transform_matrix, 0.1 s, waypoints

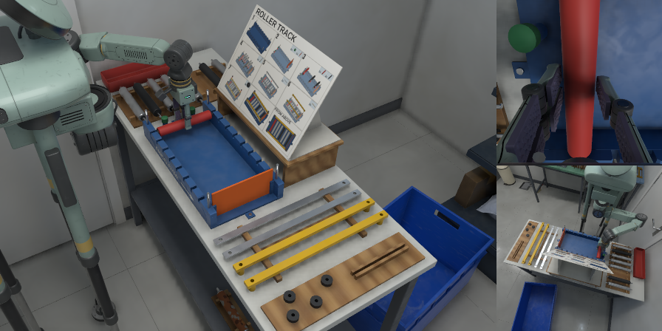R 536 104 61, 0 0 -100, 0 -100 0, 36. Base. Camera 37 -1104 1076, 38 62 -68, 86 -52 1
matrix: 1.000 -0.001 0.004 0.536 -0.001 -1.000 0.003 0.104 0.004 -0.003 -1.000 0.061; gripper: 0.036
base: 0.000 0.000 0.000

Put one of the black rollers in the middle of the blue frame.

matrix: 1.000 0.008 -0.003 0.537 0.008 -1.000 0.001 0.106 -0.003 -0.001 -1.000 0.086; gripper: 0.040
